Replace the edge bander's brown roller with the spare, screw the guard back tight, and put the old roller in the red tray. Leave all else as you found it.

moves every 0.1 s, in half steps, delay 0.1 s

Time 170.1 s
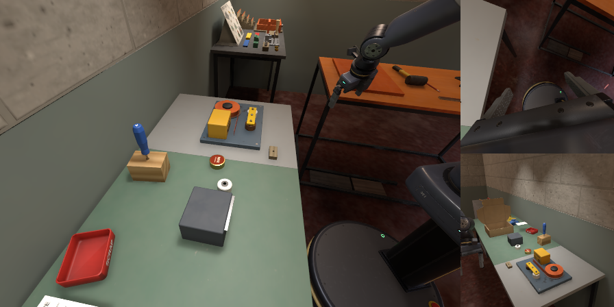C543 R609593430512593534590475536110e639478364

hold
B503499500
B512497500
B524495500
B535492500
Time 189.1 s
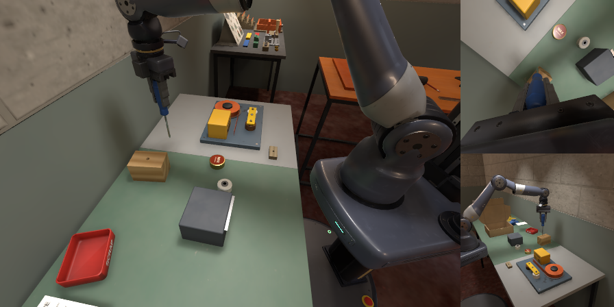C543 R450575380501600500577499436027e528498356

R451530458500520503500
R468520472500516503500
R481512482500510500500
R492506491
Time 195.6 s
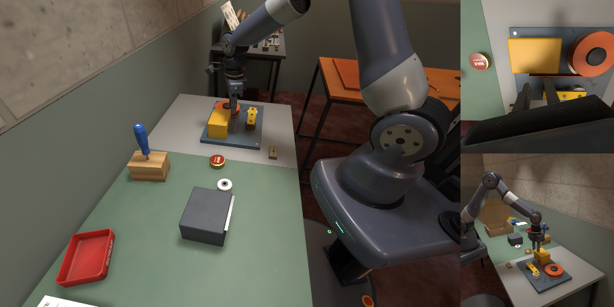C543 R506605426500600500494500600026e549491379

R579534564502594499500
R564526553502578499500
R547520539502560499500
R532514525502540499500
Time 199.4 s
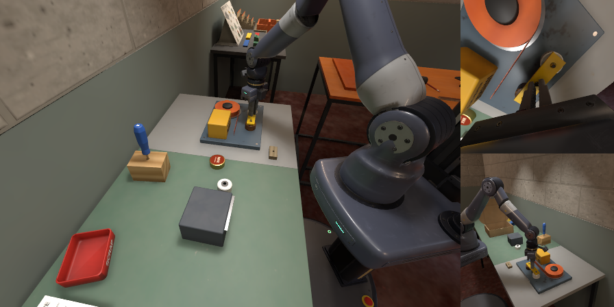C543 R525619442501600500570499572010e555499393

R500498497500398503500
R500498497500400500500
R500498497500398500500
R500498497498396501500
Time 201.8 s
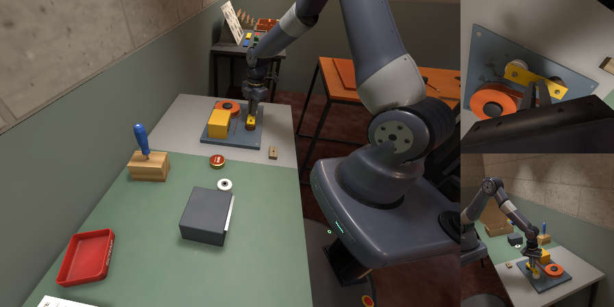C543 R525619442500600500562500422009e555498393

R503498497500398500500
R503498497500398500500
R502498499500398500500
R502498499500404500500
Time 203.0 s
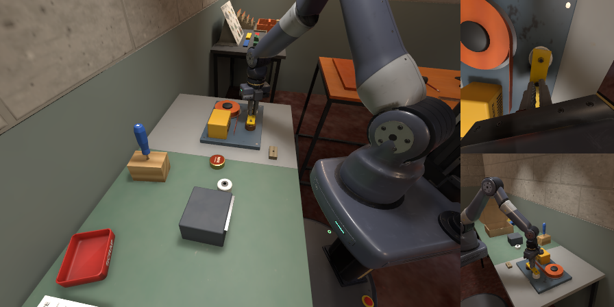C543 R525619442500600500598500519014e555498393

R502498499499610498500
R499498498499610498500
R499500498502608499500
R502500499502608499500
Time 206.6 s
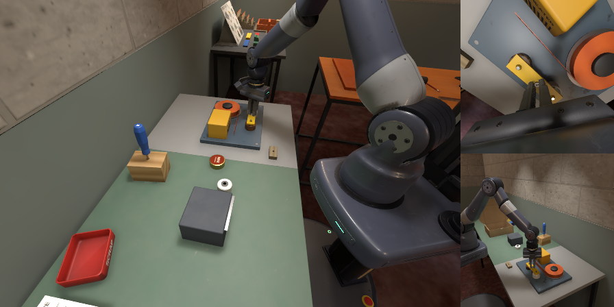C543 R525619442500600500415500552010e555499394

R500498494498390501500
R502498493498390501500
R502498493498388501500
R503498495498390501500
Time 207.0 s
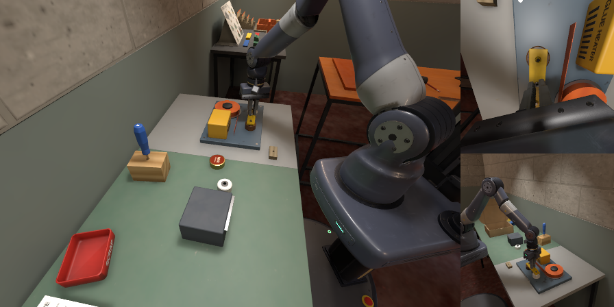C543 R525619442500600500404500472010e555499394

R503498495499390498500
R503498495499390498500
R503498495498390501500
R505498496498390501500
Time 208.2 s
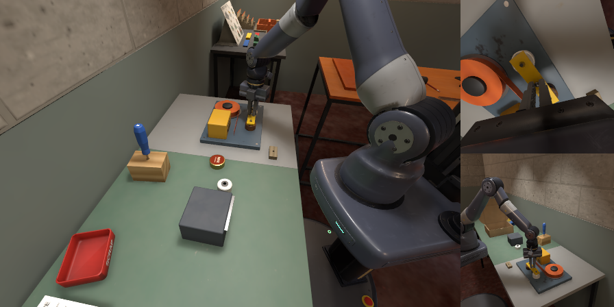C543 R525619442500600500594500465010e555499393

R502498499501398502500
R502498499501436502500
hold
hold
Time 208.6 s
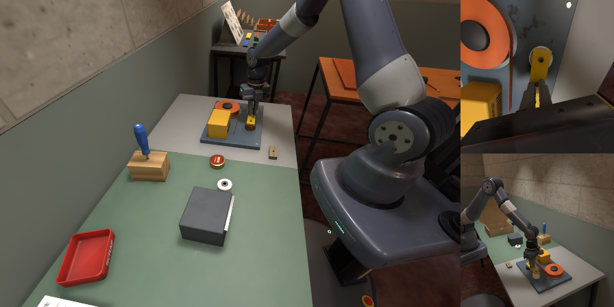C543 R525619442500600500595500531010e555498393

R502498499500500500500
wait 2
R502498499500546500509
R502498499499592498500
R502498499499608498500
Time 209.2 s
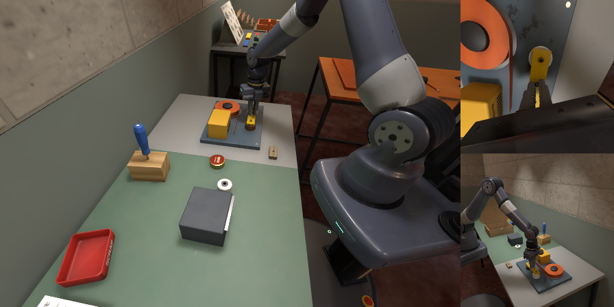C543 R525619442500600500598500519014e555498393

R500500500502610499500
R500500500502608499500
R500498497500608500500
R500498497500610500500
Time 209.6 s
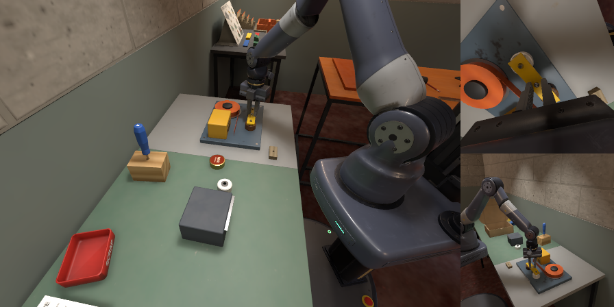C543 R525619442500600500581500441019e555499393

R502498499500608497500
R500500500500608497500
R500500500500610500500
R502498499500610500500
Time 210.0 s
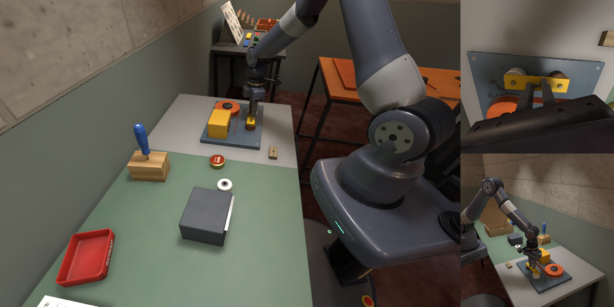C543 R525619442501600500512500401019e555499393

R502498499500608500500
R499500498502608499500
R500500497502608499500
R502498499500610500500
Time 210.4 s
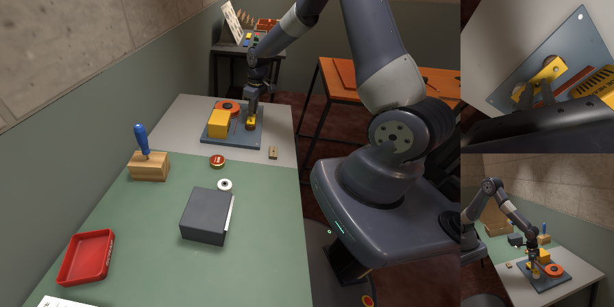C543 R525619442500600500435500424019e555499393

R500498500500610500500
R500498500500610500500
R500500497500610500500
R502500499500610500500
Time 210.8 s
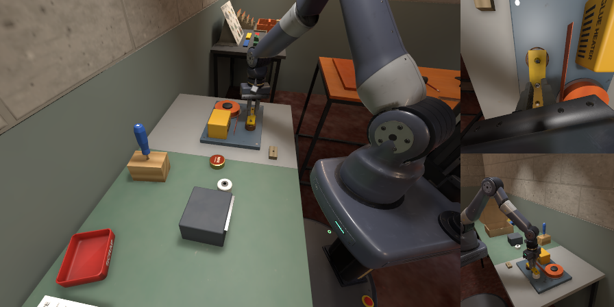C543 R525619442500600500400500497019e555498393

R502500499500610497500
R500498500500608497500
R499498498500608500500
R502498499500608500500
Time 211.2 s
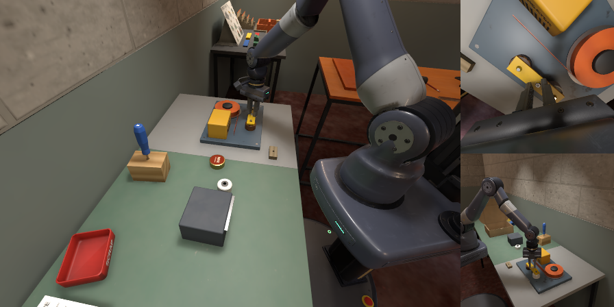C543 R525619442500600500431500572019e555499393

R502500499502610499500
R500500500502610499500
R500498497500610500500
R502498499500608500500
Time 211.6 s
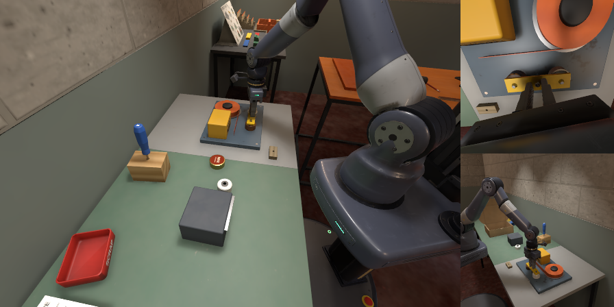C543 R525619442500600500506500600019e555499393

R502500499502594499489
R500500500502518499500
R499498498500436500500
R499498498498396501500
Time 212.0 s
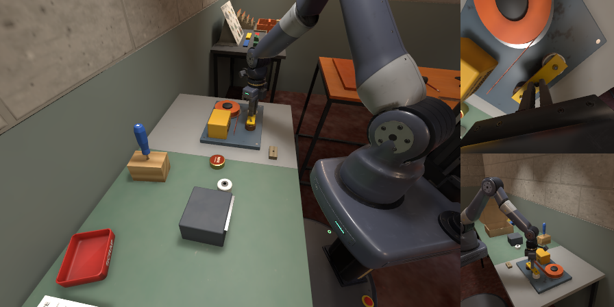C543 R525619442500600500556499583011e555498393

R499498498498390501500
R499498498500390503497
R500498497500390503500
R499498496498390501500
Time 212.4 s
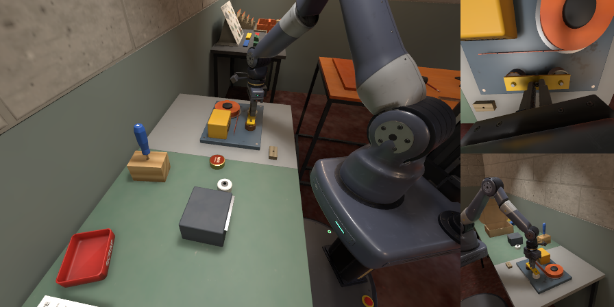C543 R525619442500600500480500598010e555499393

R499498496500390500500
R499498496498390501500
R500498494498388501500
R500498494498390501500
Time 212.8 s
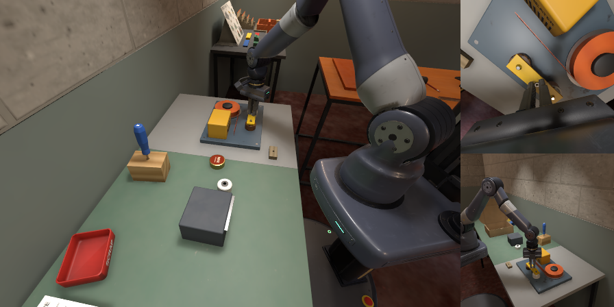C543 R525619442500600500414500552010e555499393

R500498494498388501500
R500498494498390501500
R502498493498390501500
R503498495500390500500
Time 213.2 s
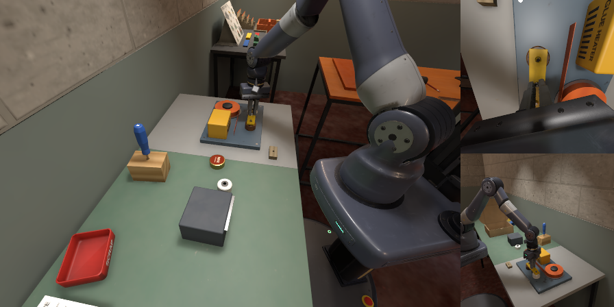C543 R525619442499600500404500472010e555499393

R503498495499390498500
R503498495499388498500
R503498495497388500500
R505498496498390501500
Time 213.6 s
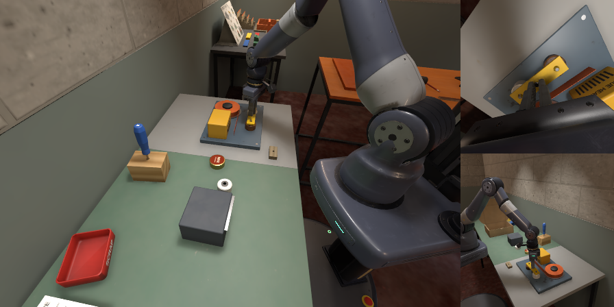C543 R524619442500600500456500410010e555499393

R505498496500390500500
R505498496500390500500
R505498496499388498500
R503498497500390500500
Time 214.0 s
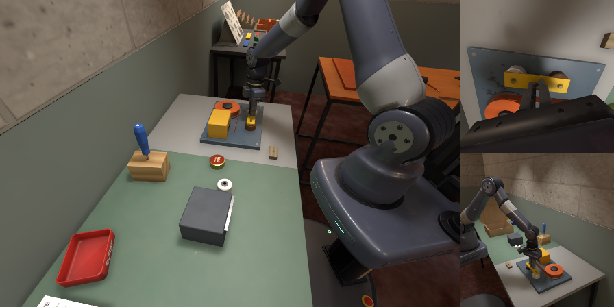C543 R524619442500600500536500407010e555498393

R504498499500392500500
R504498499500392500500
R504498499500388500500
R503498500500388500500
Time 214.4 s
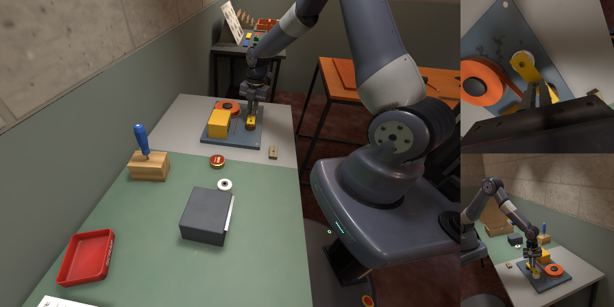C543 R525619442500600500593500463010e555498393

R503498500500398500500
R502498499500436500500
R502498499500478500500
hold
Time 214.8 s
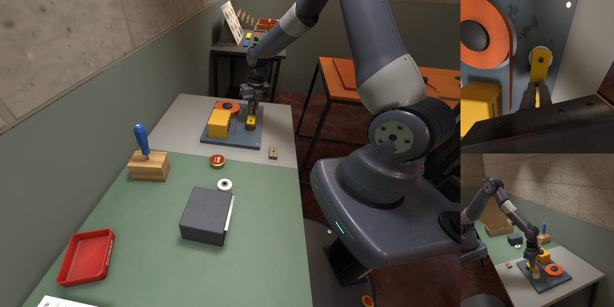C543 R525619442500600500595500531010e555498393

hold
R502498499500546500509
R502498499502592499500
R502498499502610499500
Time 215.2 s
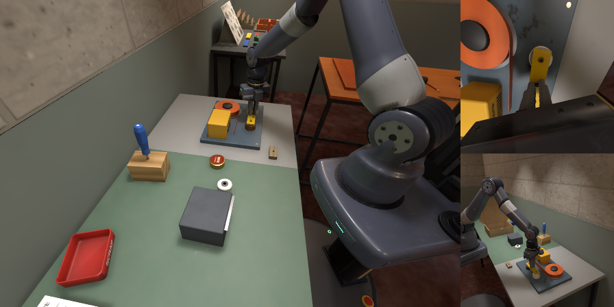C543 R525619442500600500598500520013e555498393

R500500500500610500500
R500500500500608500500
R502498499500610500500
R500498497502610499500
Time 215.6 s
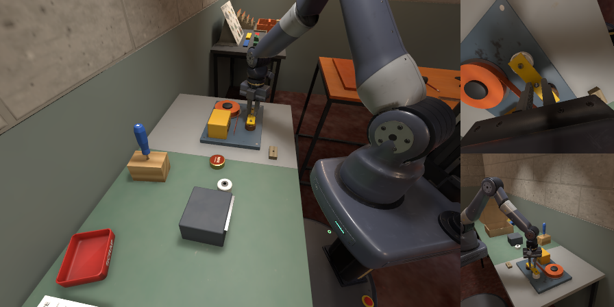C543 R525619442500600500581500441019e555498393

R500498497500608497500
R499500498499610498500
R500500500500608500500
R502500499500610500500
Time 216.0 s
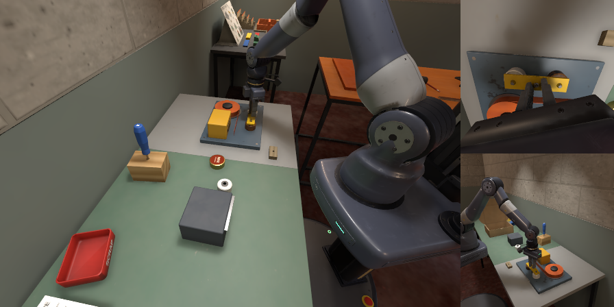C543 R525619442500600500512500401019e555499393

R502498499500608500500
R500498500502608499500
R500498500502610499500
R500498497500610500500
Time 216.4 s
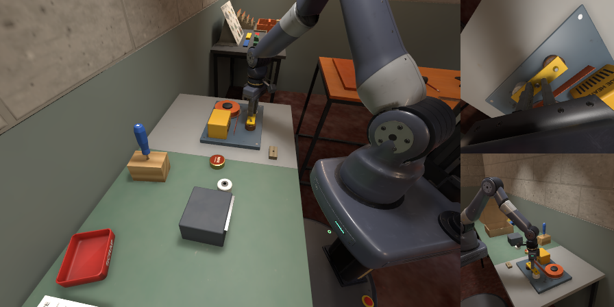C543 R525619442500600500434500425019e555498393

R502498499500610500500
R502500499500610500500
R502500499500610500500
R502500499499610498500
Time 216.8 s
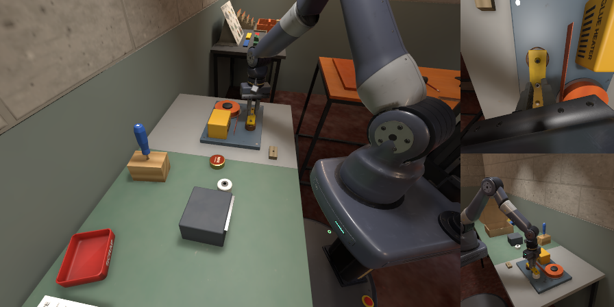C543 R525619442500600500400500497019e556498393

R500498500500608497500
R499498498502610499500
R499498498500608500500
R502500499500610500500
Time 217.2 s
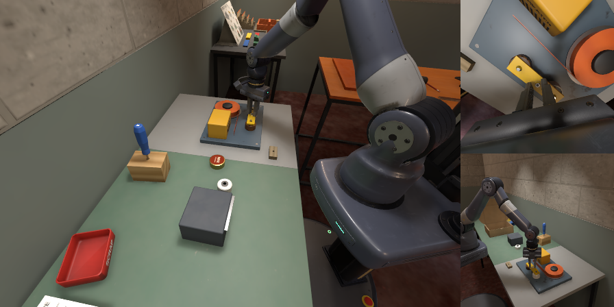C543 R525619442500600500430500572019e555498393

R502500499502610499500
R502498499502608499500
R500498500500610500500
R502500499500610500500
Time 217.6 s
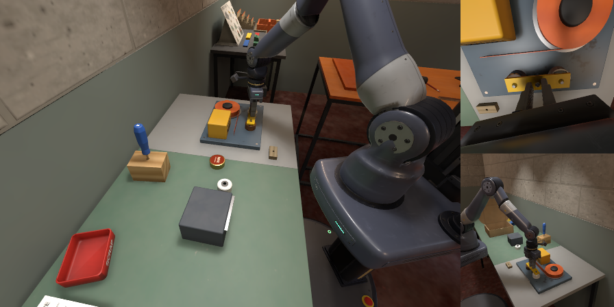C543 R525619442500600500506500600019e555498393

R500500497502592499489
R500498497500518500500
R500498500500436500500
R499498498500398500500
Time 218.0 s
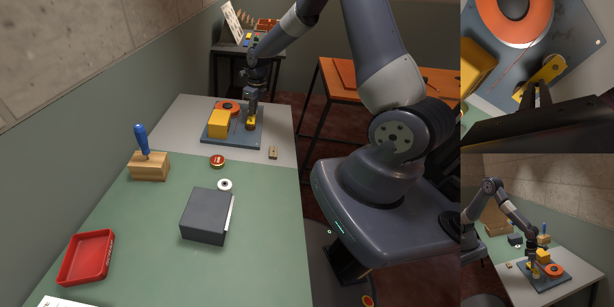C543 R525619442500600500556500583010e555498393

R499498498500390500500
R499498498498390501497
R500498497498390501500
R499498496500392503500
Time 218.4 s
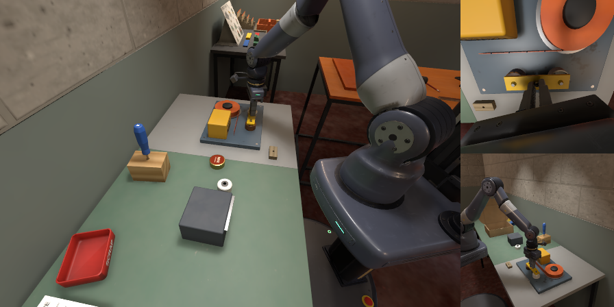C543 R525619442500600500479500598010e555498393

R499498496498390501500
R499498496498390501500
R500498494498390501500
R500498494498392501500
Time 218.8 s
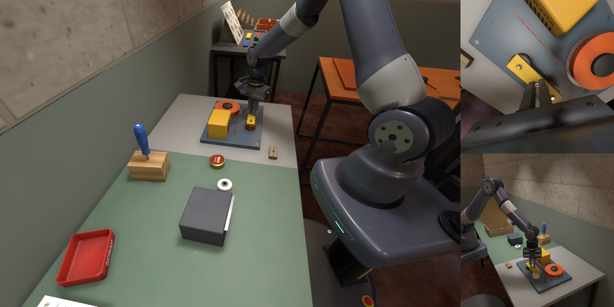C543 R525619442500600500414500551010e555498393

R500498494498390501500
R500498494498390501500
R502498493498390501500
R503498495500390500500
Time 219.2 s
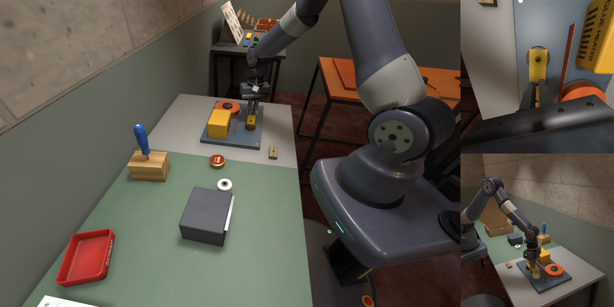C543 R525619442500600500404500472010e555498393

R503498495499390498500
R503498495497390500500
R503498495497390500500
R505498496500392500500
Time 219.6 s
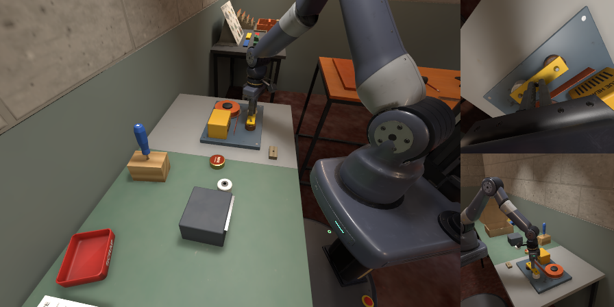C543 R525619442500600500457500410010e555498393

R503498497500392500500
R503498497500392500500
R503500497500390500500
R503500497500392500500
